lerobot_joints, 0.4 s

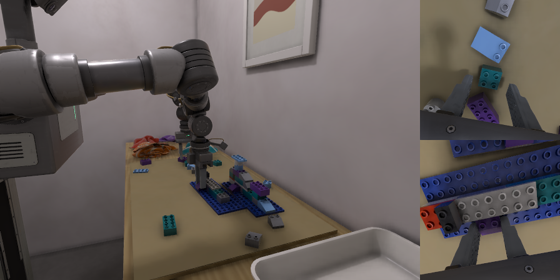R joints 100 -1 -114 85 -67 11 -8, 522 -18 45, 0 0 -100, 9 -100 0, 31. L joints 107 32 -126 97 -62 11 -120, 549 287 59, 0 0 -100, -100 5 0, 50. Torso joints 658. Base. Camera 302 -756 361, 32 92 -20, 94 -33 -1
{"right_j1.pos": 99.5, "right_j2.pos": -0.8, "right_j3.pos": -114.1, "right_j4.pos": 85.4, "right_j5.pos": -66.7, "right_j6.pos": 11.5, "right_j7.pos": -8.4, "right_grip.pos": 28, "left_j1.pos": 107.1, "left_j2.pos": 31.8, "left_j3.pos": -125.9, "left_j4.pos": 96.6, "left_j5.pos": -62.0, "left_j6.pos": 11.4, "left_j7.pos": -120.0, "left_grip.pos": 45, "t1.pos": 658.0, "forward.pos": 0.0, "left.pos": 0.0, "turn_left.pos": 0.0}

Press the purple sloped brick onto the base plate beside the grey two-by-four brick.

{"right_j1.pos": 98.7, "right_j2.pos": -1.1, "right_j3.pos": -114.6, "right_j4.pos": 84.3, "right_j5.pos": -66.2, "right_j6.pos": 11.1, "right_j7.pos": -9.0, "right_grip.pos": 0, "left_j1.pos": 107.0, "left_j2.pos": 31.7, "left_j3.pos": -126.0, "left_j4.pos": 96.2, "left_j5.pos": -62.0, "left_j6.pos": 11.6, "left_j7.pos": -120.2, "left_grip.pos": 45, "t1.pos": 657.9, "forward.pos": 0.0, "left.pos": 0.0, "turn_left.pos": 0.0}
